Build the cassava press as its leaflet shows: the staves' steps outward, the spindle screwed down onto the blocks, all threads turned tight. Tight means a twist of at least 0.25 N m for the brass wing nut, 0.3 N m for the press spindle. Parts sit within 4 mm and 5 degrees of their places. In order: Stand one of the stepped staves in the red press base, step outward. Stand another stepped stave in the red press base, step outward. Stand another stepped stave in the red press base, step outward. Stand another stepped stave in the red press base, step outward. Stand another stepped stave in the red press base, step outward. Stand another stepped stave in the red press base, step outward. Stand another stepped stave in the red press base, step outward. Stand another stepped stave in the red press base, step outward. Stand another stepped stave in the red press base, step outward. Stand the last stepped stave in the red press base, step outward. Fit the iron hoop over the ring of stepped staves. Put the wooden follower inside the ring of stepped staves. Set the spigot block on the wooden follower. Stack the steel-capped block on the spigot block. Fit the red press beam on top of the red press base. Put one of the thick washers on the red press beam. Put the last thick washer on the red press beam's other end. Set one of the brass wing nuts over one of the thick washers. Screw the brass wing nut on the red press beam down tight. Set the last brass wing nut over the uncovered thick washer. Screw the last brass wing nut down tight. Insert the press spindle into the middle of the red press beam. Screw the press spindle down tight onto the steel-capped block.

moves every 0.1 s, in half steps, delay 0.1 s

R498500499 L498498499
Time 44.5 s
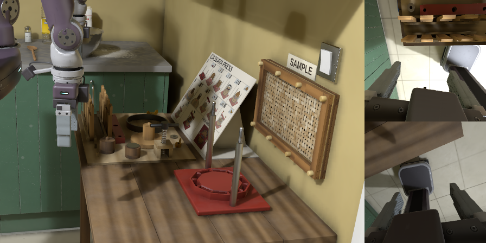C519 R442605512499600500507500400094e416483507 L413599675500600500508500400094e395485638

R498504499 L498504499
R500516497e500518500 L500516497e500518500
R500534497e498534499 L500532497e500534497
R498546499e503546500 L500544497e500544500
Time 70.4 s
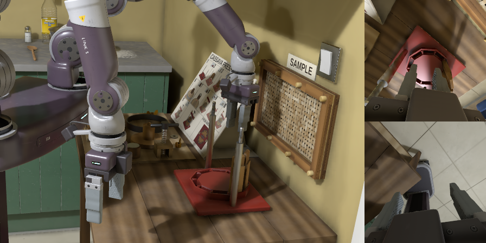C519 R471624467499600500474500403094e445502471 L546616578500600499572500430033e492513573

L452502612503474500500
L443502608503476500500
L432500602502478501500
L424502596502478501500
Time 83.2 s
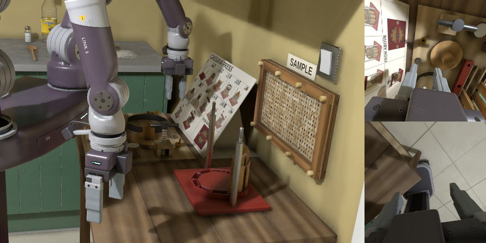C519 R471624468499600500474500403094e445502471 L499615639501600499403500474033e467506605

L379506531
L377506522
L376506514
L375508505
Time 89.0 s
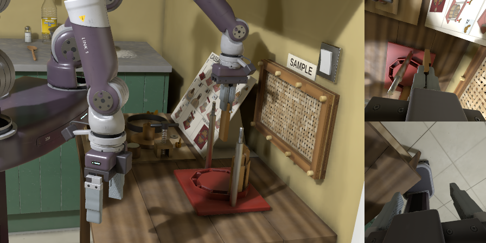C519 R471624467499600500474500403094e445502471 L541610593499600500591501541007e486509581

L528546408500442497500
L521538420500452497500
L514528443500466497500
L509518464498478499500
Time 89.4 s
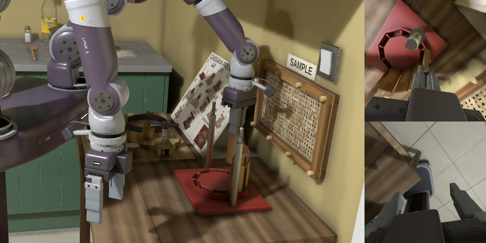C519 R471624467499600500474500403094e445502471 L547620574499600501568500574007e494515571

L503508482498488499500
hold
hold
hold
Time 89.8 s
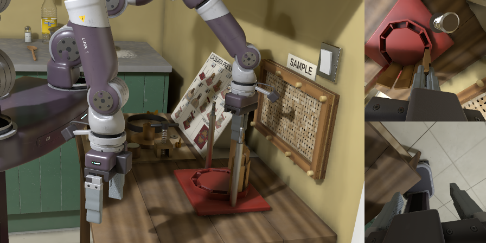C519 R471624467499600500474500403094e445502471 L547621570500600500562500579007e495517569

hold
hold
L497498500
hold
hold
L497498500
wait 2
L497502500
L496506502
L497506500
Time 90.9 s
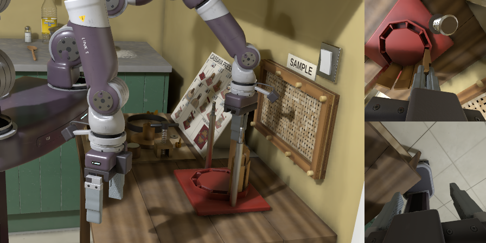C519 R471624467499600500474500403094e445502471 L547622571500600500562500579007e495517569

L497506500
L498508499
L498508499
L498508499
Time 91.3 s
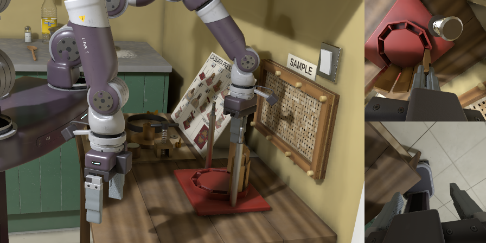C519 R471624467499600500474500403094e445502471 L547624571500600500562500579007e496519569

L497508500
L497506500
L497506500
L498508499
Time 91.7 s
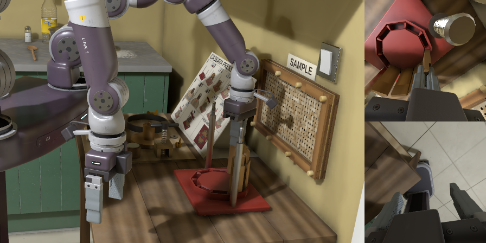C519 R471624467499600500474500403094e445502471 L547626571500600500562500579007e497520569

L498508499
L498508499
L497508500
hold
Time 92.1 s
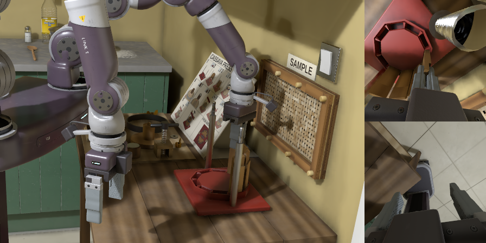C519 R471624467499600500474500403094e445502471 L547628571500600500562500579007e497521569

hold
L498498499499500502523
hold
hold
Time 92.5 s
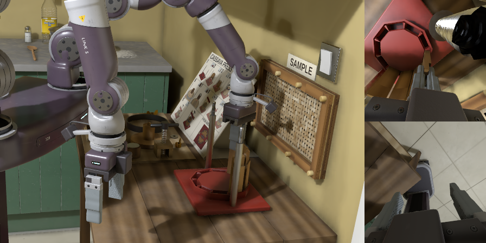C519 R471624467499600500474500403094e445502471 L547629571500600499562501579021e498522570

hold
L497496500
L497482500
L497466500
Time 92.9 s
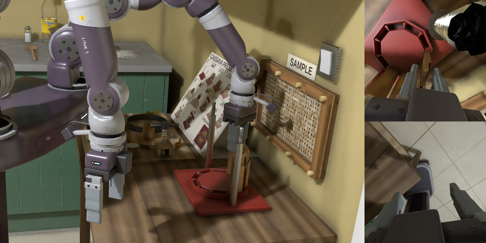C519 R471624467499600500474500403094e445502471 L547628571499600499562501579030e498522570

L497446498
L497430500501500498503
L494434511
L492450527499504502500
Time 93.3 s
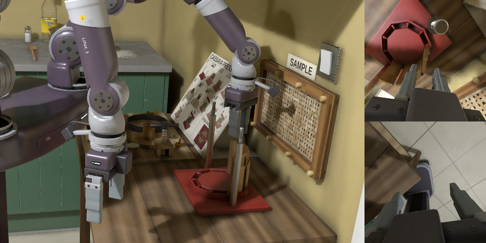C519 R471624467499600500474500403094e445502471 L547616571501600500562500578033e493515569

L488470556499510502500
L481488584500514500500
L473500605502516501500
L464502616502516501500
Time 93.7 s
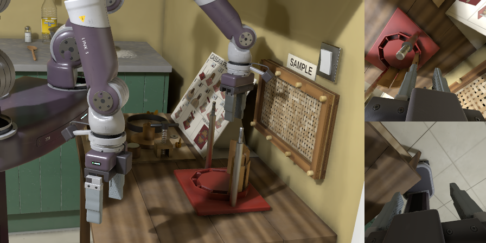C519 R471624467499600500474500403094e445502471 L544611586500600499568501573033e490511576

L451504614500516500500
L440506608501514498500
L428506601503514500500
L418506594503516502500
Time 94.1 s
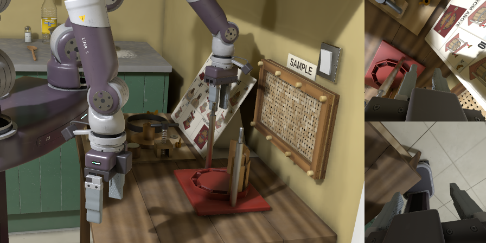C519 R471624468499600500474500403094e445502471 L534613611500600499576501565033e485510589

L412506589502516501500
L406506584502518501500
L401506578502520501500
L399506574502522501500
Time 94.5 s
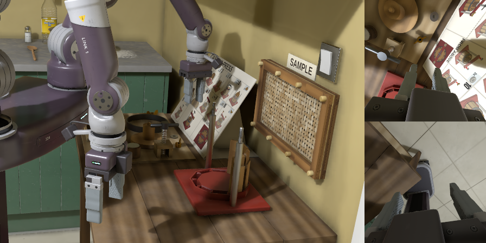C519 R471624468499600500474500403094e445502471 L515614631500600499584500554033e476508599

L393506564502520501500
L388506558502518501500
L384506550503516502500
L382506546503514502500
